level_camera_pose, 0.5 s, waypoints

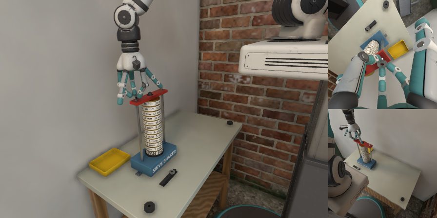R -114 193 649, 1 100 0, -81 0 59, 23, tips 0 -20 146, 102 -33 138, 11 15 146, -12 15 147, -107 -35 135. Base. Camera 543, -2 37 93, 100 4 0
R472548412501600500419500559023t500500500i500500500m500500500r500500500l500500500 B500500500

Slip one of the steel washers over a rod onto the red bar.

R472551412501600500419500559029t500496500m503504500r498504500l499500500
